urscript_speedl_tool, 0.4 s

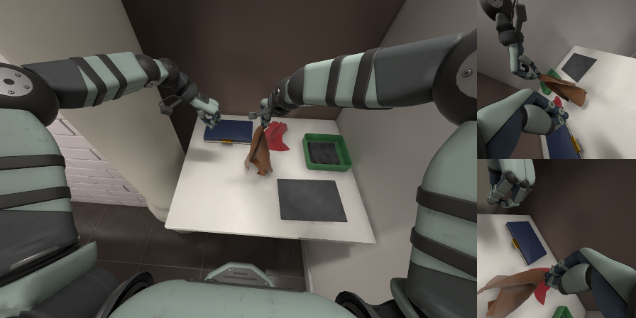R 88 417 441, 0 100 0, -16 0 99, 0, tips 12 33 105, 20 40 105, 5 41 105, -8 36 47. L -92 432 445, 1 100 1, -100 1 1, 0, tips 12 -39 103, 21 -40 105, 3 -41 105, -8 -35 51. Base. Head 5 54. Camera 670, 0 81 58, 100 0 0

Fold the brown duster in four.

speedl(in_tool([0.034, -0.029, -0.033, 0.00, 0.00, 0.00]), a=5) # right
rq_move(255) # right
set_thumb([0.000, 0.000, 0.000]) # right
set_index([0.000, 0.000, 0.000]) # right
set_middle([0.000, 0.000, 0.000]) # right
set_ring([0.000, 0.000, 0.000]) # right
speedl(in_tool([0.020, 0.036, -0.070, 0.00, 0.00, 0.10]), a=5) # left
rq_move(255) # left
set_thumb([0.000, 0.000, 0.000]) # left
set_index([0.000, 0.000, 0.000]) # left
set_middle([0.000, 0.000, 0.000]) # left
set_ring([0.000, 0.000, 0.000]) # left
set_base([0.000, 0.000, 0.000])
set_head([0.00, 0.00])
